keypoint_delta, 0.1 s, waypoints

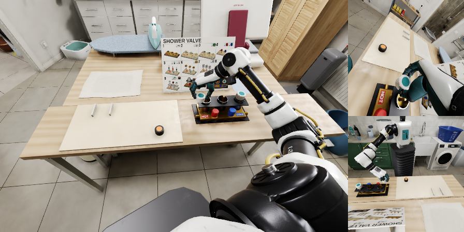R 134 482 511, 0 100 0, -98 0 22, 36, tips 15 21 124, 24 72 126, 6 72 125, -10 42 56, -22 42 51. Base. Camera 630, 1 78 63, 100 -2 0

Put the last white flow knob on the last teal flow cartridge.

R537504532486499510512499492t502528492i498485497m500487496r500500500l500500500 B500500500
